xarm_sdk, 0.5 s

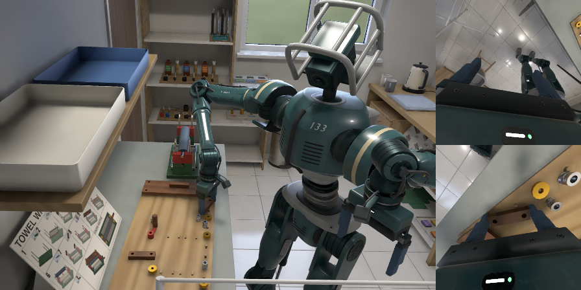R 265 -279 24, 0 1 -100, 85 53 0, 83. L 298 388 370, 0 0 -100, 0 -100 0, 110. Base. Camera 864 690 887, -48 -74 -47, -85 53 4
right.set_servo_cartesian([264.6, -279.2, 24.3, 179.9, -0.3, 121.9])
right.set_gripper_position(642)
left.set_servo_cartesian([297.7, 388.3, 370.4, -180.0, 0.0, 0.0])
left.set_gripper_position(850)
base.move(0.0, 0.0, 0.0)

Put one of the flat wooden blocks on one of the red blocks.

right.set_servo_cartesian([264.1, -302.2, 99.0, 181.2, -2.0, 119.0])
right.set_gripper_position(566)
left.set_servo_cartesian([297.4, 388.3, 370.1, -180.0, 0.0, 0.0])
